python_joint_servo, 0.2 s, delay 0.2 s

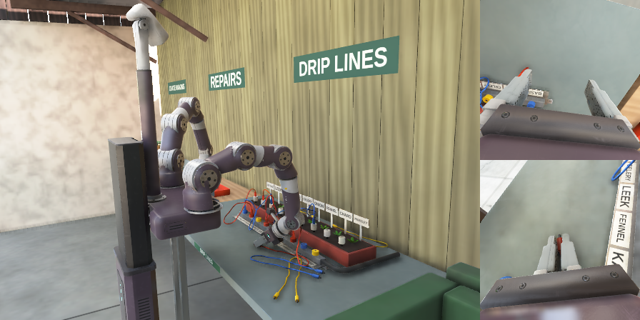R joints -4 71 15 85 62 57 11, 373 -3 18, -34 72 -60, 91 42 -1, 11. L joints 43 22 30 101 0 27 -43, 322 434 155, 0 0 -100, 0 100 0, 94. Torso joints 784. Base. Camera -347 -1278 636, 44 88 -17, 89 -46 -4
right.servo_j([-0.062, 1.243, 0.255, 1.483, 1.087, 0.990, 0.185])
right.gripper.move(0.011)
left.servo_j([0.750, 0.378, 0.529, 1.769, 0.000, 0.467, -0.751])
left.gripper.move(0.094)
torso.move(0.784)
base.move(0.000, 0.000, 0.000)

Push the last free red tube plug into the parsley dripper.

right.servo_j([-0.131, 0.977, 0.261, 1.683, 0.998, 0.833, 0.251])
right.gripper.move(0.000)
left.servo_j([0.752, 0.375, 0.529, 1.771, 0.001, 0.467, -0.753])
